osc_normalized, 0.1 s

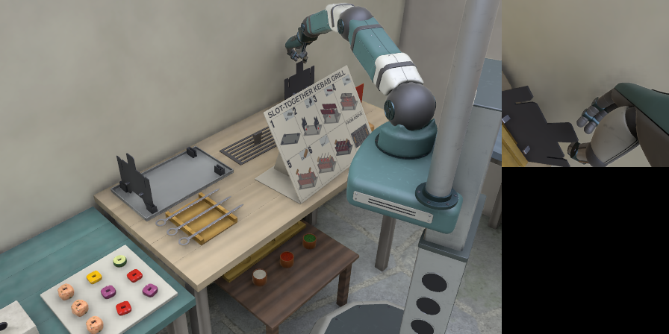R 609 -597 193, -10 -48 -87, 97 -24 2, 24, tips 15 27 124, 21 66 125, 4 66 125. Base. Camera -146 1130 1042, 40 -70 -59, -88 -48 -2

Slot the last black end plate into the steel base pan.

[0.000, -0.001, -0.043, 0.000, 0.000, 0.000, 0.49, 0.000, 0.000, 0.000, 0.000, 0.000, 0.000, 0.000, 0.000, 0.000, 0.000, 0.000, 0.000]
